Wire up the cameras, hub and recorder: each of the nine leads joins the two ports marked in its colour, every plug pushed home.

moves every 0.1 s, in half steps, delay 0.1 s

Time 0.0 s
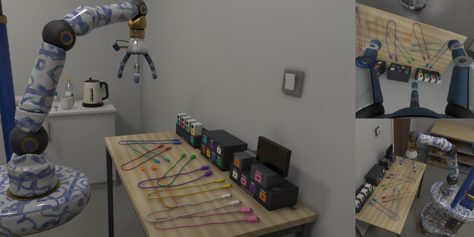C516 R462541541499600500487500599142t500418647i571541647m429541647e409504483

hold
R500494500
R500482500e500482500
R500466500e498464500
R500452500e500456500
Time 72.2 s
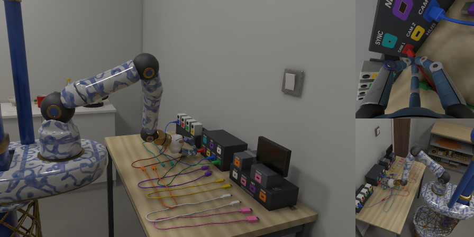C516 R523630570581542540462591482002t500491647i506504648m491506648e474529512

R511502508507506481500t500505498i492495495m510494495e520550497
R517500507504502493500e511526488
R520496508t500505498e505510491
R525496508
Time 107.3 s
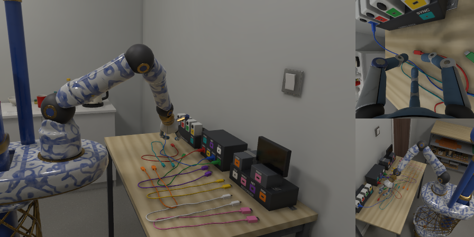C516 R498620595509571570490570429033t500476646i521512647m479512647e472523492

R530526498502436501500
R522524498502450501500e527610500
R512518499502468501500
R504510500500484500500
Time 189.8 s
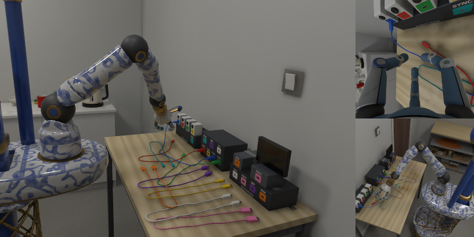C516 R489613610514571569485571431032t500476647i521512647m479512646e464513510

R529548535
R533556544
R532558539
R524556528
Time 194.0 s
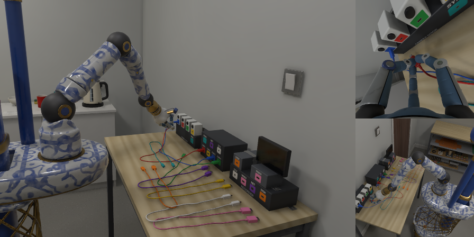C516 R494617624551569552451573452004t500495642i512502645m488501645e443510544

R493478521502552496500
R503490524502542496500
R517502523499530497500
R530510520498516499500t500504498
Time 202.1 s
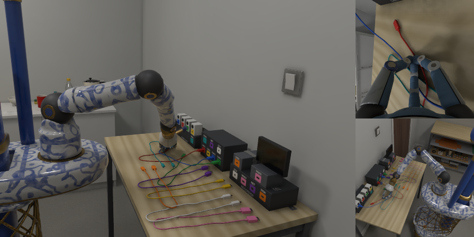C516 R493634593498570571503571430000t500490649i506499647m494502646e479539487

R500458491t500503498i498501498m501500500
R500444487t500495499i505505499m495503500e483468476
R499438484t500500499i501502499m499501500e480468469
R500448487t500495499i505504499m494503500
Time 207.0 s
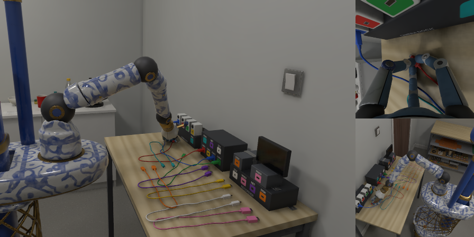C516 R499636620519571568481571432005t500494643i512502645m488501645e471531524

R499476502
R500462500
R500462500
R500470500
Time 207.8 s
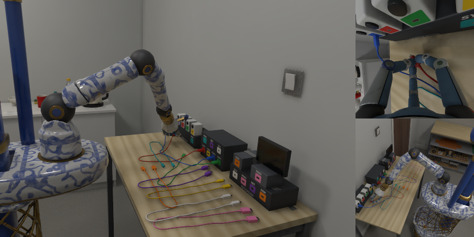C516 R499627621519571568481571432004t500494643i512502645m488502645e469525522

R495488497
R489476494
R482456495500502500500
R476442499500506500500
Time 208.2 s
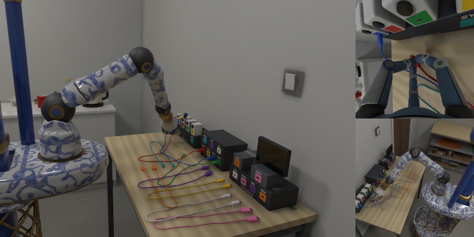C516 R497622620519571568481571432004t500495643i512502645m488502645e466520521

R468444517502520501500
R467452537503534499500
R467464555503546499500e383452608
R469474563504554497500e368476618
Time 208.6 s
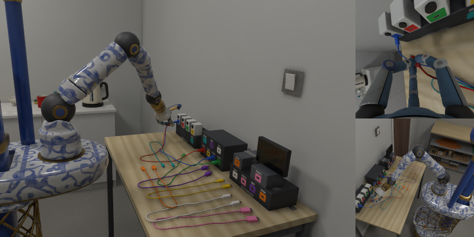C516 R491612625531570564469571437004t500495642i513502645m488502645e453510530

R475482561504552497500e363496616
R477484553502544496500e368510598
R480486542502534496500e379520581
R482488538502530496500e396530565
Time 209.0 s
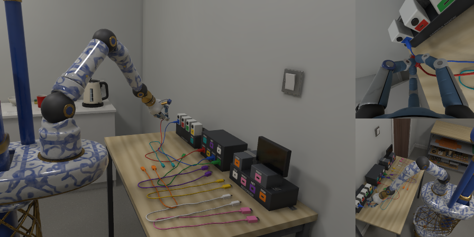C516 R486609637553569550449572453004t500495642i513502645m488502645e421509556

R480488542503530495500i483496491e434530544
R480492542502530496500m516495492e478528529
R482494543501536498500
R484496539501538498500
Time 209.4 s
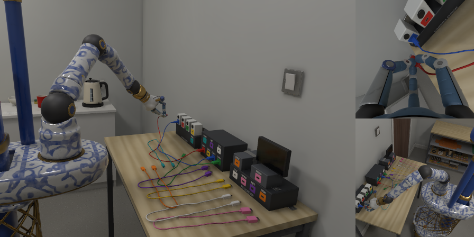C516 R483607644563567539443574465004t500495642i513502645m488502645e413513562

R486500527501524498500
R495502509
R512506481500502500500
R527514458500502500500
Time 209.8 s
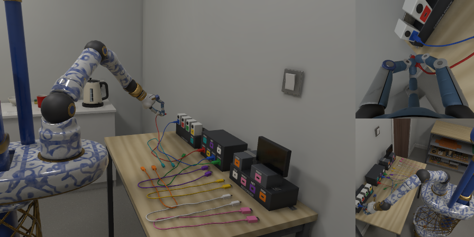C516 R482608647569567529439575474004t500495642i512502645m488502645e414519566

R538520441500502500500
R542522436m517496491
R547526441
R546524454
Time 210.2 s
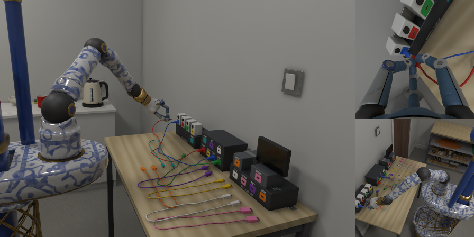C516 R491613634569566529439575475004t500495642i512502645m488502645e415516564

R543520473
R540514489e511518510
R530508500e510516507
R520504501e510510503
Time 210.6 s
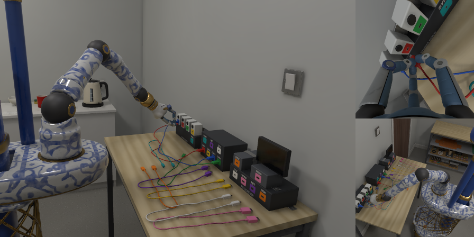C516 R500616631569567528438575475004t500495642i512502645m488502645e417519566

Re506504501
R502498501
R499498502
hold
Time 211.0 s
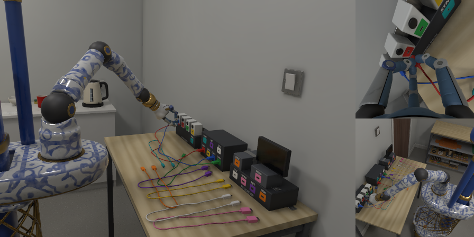C516 R501616631569567528438575475004t500495642i512502645m488502645e418520566

hold
Rt500503498
R502500501
R505502503
R507504504499498497500
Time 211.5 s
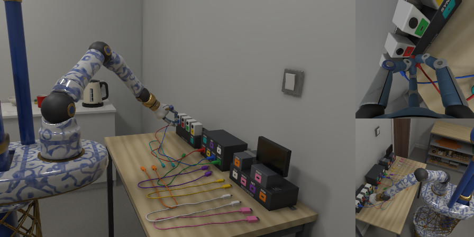C516 R501617631569567528438575475004t500495642i512502645m488502645e419520566

R510504503
R511502506501498498500
R513502505
R513500505
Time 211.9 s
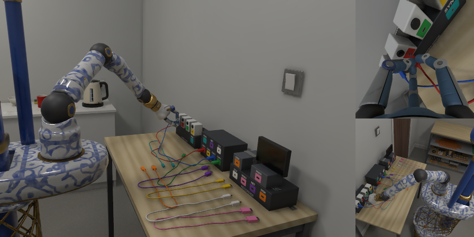C516 R503617633570566529440575474004t500495642i512502645m488501645e419522567

R512498504
R512498504t500503499
R512500504t500502499i483495491
hold
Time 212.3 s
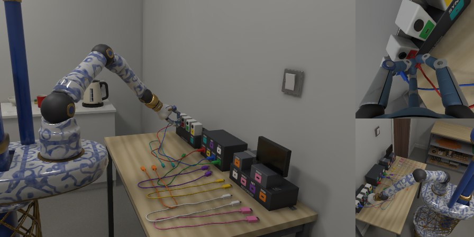C516 R504617633569566529440575474003t500496642i512503645m488502645e421523567

Rt500501500m518496491
hold
Rt500502499i482493490m520495489
R510500498506498501500t500503499i482492490
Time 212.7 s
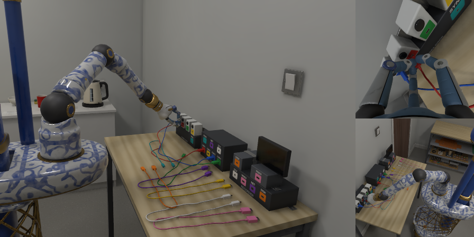C516 R505617633569566529440575474003t500496642i512503645m488502645e421523567

R510500498510498503500m521495488
R511500501502500501500
R511502501490502497500i481492489
R510502503485502494500
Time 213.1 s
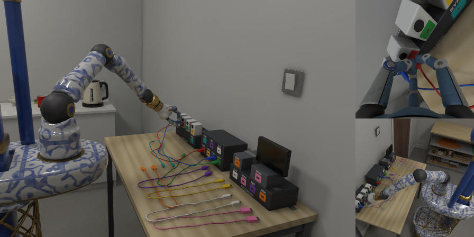C516 R505617633569566530439575474003t500497642i512503645m488502645e421522566

R510502503488502494500
R511502501499500497500
R512500499508500502500
R512500499507500504500t500502499
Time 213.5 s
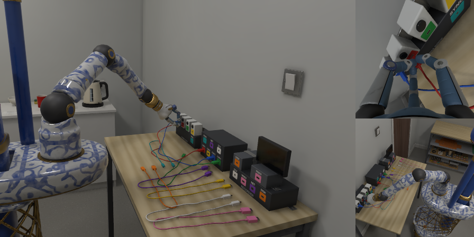C516 R505617633570566528441575472003t500497642i512503645m488502645e422523566

hold
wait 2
Rt500503498i478490487m523493486
R513502500t500504498i478490486m524493485
hold
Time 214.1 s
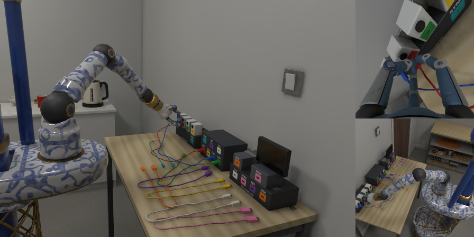C516 R505617633569566529439575473003t500497642i512503645m488502645e422522566

hold
R508504497
R503504495t500503498
Ri477491486
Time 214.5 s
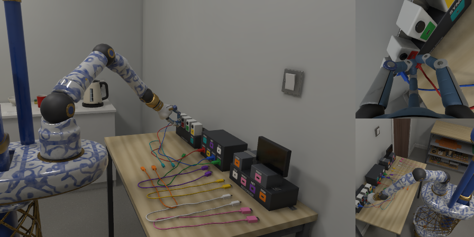C516 R505617633569566529439575473002t500497642i512503645m488502645e422522566

hold
R511500501
R514500503
R516500504
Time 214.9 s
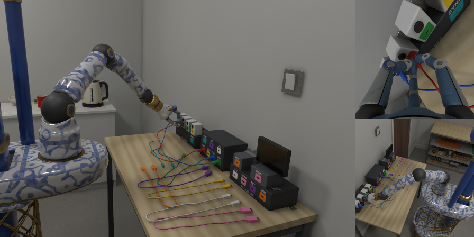C516 R505617633569566529439575473003t500497642i512502645m488502645e422522566

R516502504
Ri477492486
hold
hold
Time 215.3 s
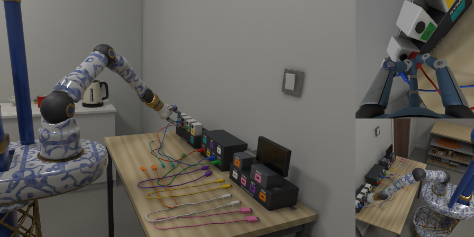C516 R505617633569566529439575473002t500497641i512502645m489503645e423523566

R507502499t500500501i480494489m521495489
R504502497t500498502i482495491m518496491
R504502497t500497502i484496492m517497492
R504500497i485497492m516498492
Rt500497501i486498493m515498493
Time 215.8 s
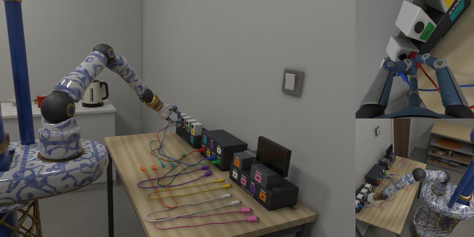C516 R505617633569566529439575473004t500496643i513502646m488503645e422522566

R504500500m514499493
Rt500498501i486498494m514499494
Rt500501499i488498495m510498495
Rt500501499i489498495m510498496
Rt500497501i493500497m506500498
R502500501t500489503i502505500m498505501
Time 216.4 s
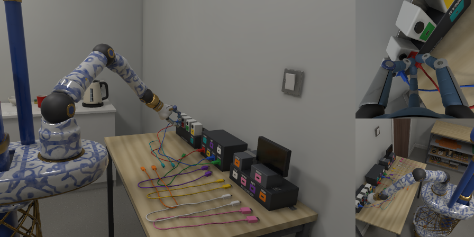C516 R505617633569566529440575473005t500494643i513502646m488503645e422522566

Rt500484504i507508501m492508502
Rt500486502i508508501m491508501
R498500499503500495500i507507501m492507501
R498498499506500489500t500490502i503503500m496503500
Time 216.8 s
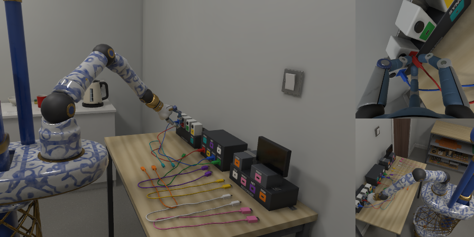C516 R505617633569566529439575473021t500484645i518509646m483509647e422522566

R496496498507500483500t500490503m499501500
R495494497508502480500t500490503
R487492495507502481500t500491503e460512513
R480494492506500488500t500492503e482494500
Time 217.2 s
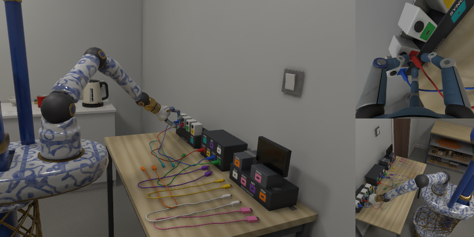C516 R504617633576557532448582477031t500478646i521512646m479512647e410527572

R475500492504500493500t500499501e488490496
R475504492t500504499e488494498
R485504494
Rt500504499
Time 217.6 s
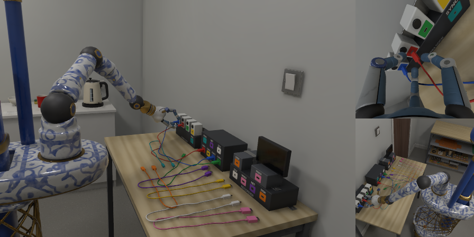C516 R499616631579551534454586480035t500472648i521512646m479512647e406526571

hold
hold
R498502499500504500500t500506500i496498500m505497500
R497504501499508502500
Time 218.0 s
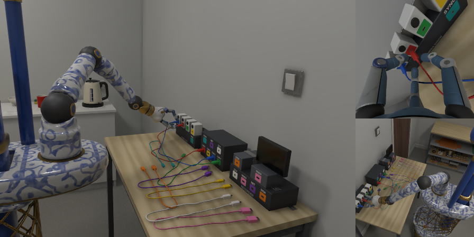C516 R499617631580551533453586480031t500477647i521512646m480512647e405526572

R496510503499510502500t500506500i496498500
R496516503502512501500t500506500i496498500m505497500e492522511
R496520503500510500500t500506500i496498500m505497500e496522512
R496518503500508500500t500506500i496498500m505497500e503516508
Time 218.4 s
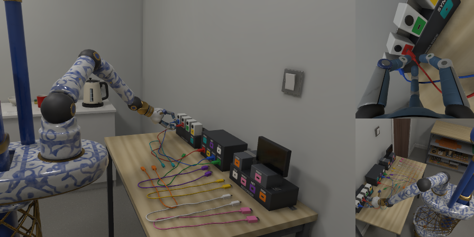C516 R498619631582551527451586484019t500484647i516509647m485509647e404529573

R499512502500506500500t500506500i496498500m505497500e504512505
R500506500t500506500i496497500m505497500
Rt500506500i496497500m505497500
R503498499t500501499i496497500m506497499
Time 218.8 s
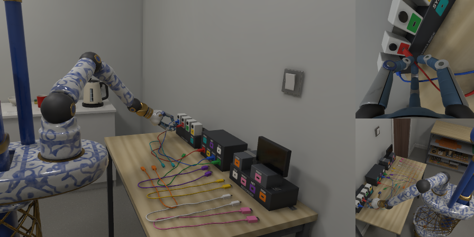C516 R498622631582551524451586485007t500491647i512507647m490506647e405532574

R504496500i495498500m506496499
R504496500i495498500m506495499
R504496500t500499500i495497500m506495499
Ri494497499m502497498
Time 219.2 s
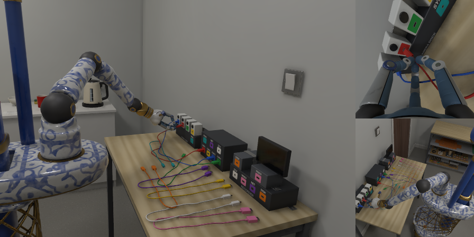C516 R498621631582551524451586485003t500491646i509505648m493505648e405531574

Rt500501500i496498498m505496497
Rt500505498i491495495m510493494
Rt500509495i487492491m516490490
Rt500510494i484491489m518489488
